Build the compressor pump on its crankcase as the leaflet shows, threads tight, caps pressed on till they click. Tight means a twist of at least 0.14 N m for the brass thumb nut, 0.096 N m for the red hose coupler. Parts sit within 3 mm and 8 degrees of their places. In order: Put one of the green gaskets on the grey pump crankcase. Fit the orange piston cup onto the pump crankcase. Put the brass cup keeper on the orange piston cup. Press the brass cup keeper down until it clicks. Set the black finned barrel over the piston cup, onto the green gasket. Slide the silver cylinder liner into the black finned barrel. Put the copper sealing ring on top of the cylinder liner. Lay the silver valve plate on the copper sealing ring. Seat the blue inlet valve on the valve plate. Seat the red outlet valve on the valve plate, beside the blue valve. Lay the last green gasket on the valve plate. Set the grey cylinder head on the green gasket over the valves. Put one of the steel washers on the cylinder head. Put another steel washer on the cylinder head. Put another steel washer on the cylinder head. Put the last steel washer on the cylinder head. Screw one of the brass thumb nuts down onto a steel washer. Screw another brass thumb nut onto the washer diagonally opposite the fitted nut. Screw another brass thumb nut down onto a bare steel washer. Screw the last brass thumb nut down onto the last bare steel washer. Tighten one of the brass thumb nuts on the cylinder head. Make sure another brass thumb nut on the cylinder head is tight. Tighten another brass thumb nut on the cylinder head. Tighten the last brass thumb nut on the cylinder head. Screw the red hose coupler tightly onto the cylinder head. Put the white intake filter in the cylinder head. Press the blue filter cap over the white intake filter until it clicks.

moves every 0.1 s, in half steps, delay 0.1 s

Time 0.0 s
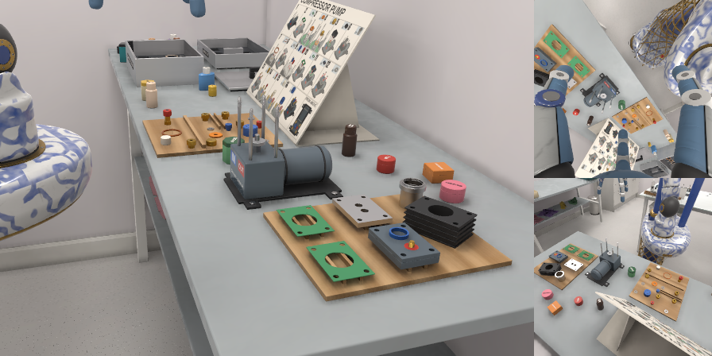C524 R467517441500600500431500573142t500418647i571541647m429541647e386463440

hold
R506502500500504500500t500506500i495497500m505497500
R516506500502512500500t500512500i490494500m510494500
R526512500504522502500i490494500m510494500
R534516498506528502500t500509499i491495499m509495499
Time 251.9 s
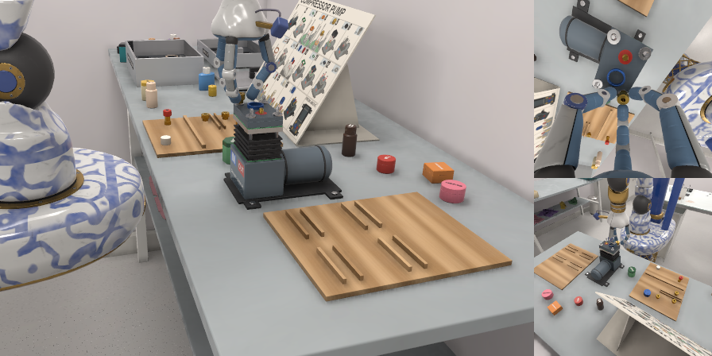C524 R490557475500600500403500475022t500481647i516509647m483509646e426459441

R500500500500504500500t500503500i498499500m502499500
R499498498500508500500t500506500i496498500m504498500
R499498498500516500500
R500500500500530500500t500506500i496497500m504498500
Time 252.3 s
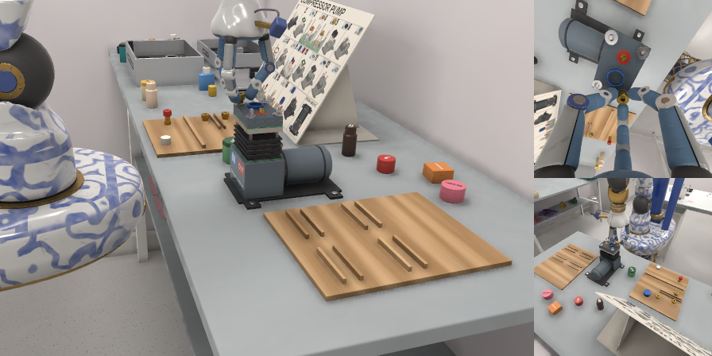C524 R490557475500600500402500480017t500484647i514508647m485508646e425459441

R500500500500564500500t500500499i495497500m504498500
R500500500500596500500t500506497i494497497m505497497
R500500500500610500500t500510494i487494492m511493493
R500500500500614500500t500515493i483492489m515489490
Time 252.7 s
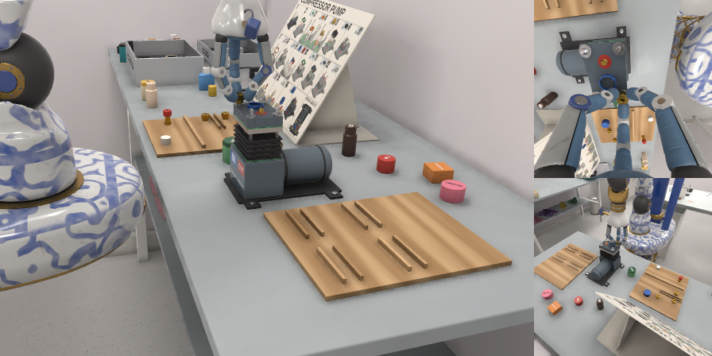C524 R490557475500600499406500535013t500485647i513506647m487508647e425459441

R500500500500614500500
R500500500500614500500t500513494
R501500502500614500500i484493491
R501498502500612500500t500512494m514488490
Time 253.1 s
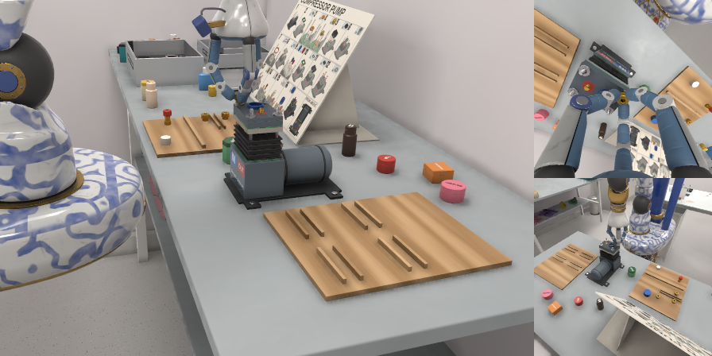C524 R490557475500600499467501594012t500487646i512506646m488508646e425459441

R502498499500612500500
R502500499500614500500
R502500499499614498500i483494491
R502498499501614497500
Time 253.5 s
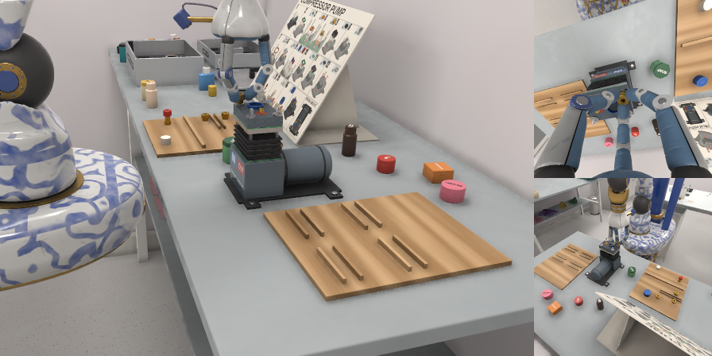C524 R490557475499600499551501586012t500487646i512506646m488508646e426459441

R501498497502614499500
R501500497500612500500
R501500497500612500500
R501498497502614499500
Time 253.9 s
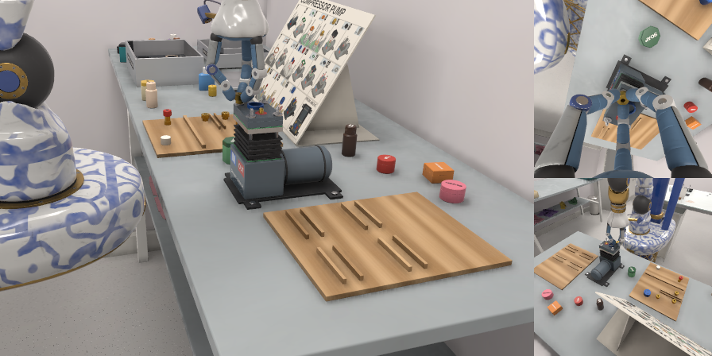C524 R490557475499600499599501517012t500487646i512507646m488508646e426459441

R499498498500614500500
R499500498500614500500
R499500498499614498500
R499498498499614498500
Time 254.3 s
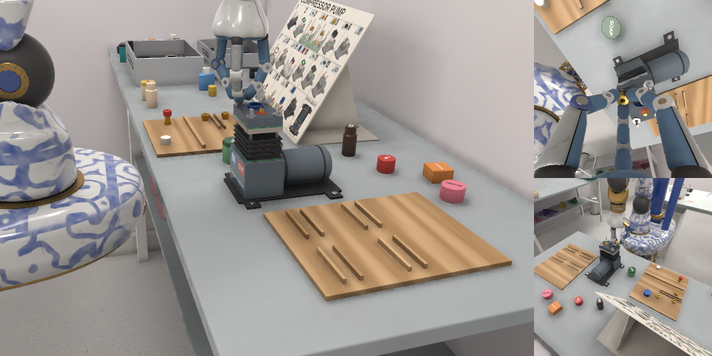C524 R490557475500600499576500435012t500487646i512507646m488508646e426459441

R499500498500614500500
R499500498500612500500
R499498498500612500500i483494490m513488491
R497498499502614499500
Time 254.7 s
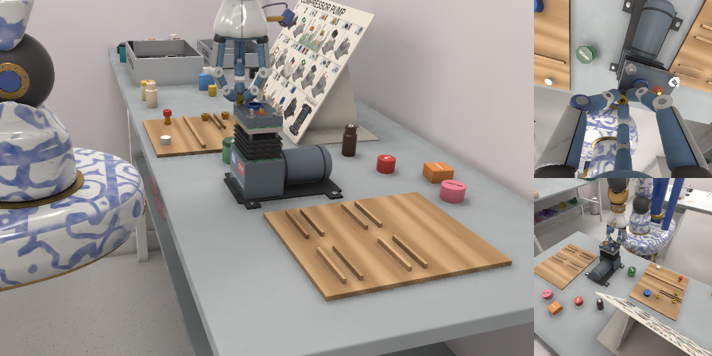C524 R490557475499600499500499400012t500487646i512507646m488508646e426459441

R497500499501614497500
R497500499500606500500
R498498501500566500500
hold
